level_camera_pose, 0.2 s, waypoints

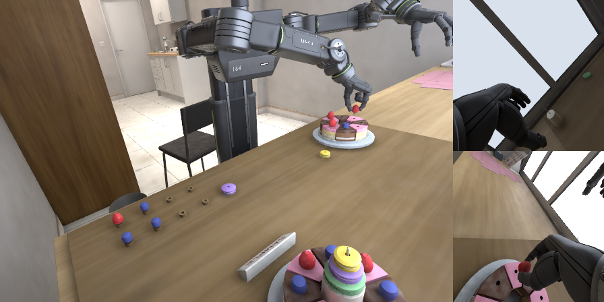R 389 267 760, 1 100 7, 99 0 -15, 8, tips 13 25 104, 13 55 105, 5 38 52, -9 35 47, -18 35 43. L 542 98 700, 15 93 -34, -38 37 85, 60, tips 13 -3 105, 17 -76 105, 4 -75 105, -10 -76 102, -23 -77 91. Base. Camera 369, -5 44 90, 99 11 0
R597567440501600507599500485008t500500500i500500500m500500500r500500500l500500500 L635524425515593466462537585060t500500500i500500500m500500500r500500500l500500500 B500500500

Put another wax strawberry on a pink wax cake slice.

R597568440501600507599500485000t501510497i501489497m500499501
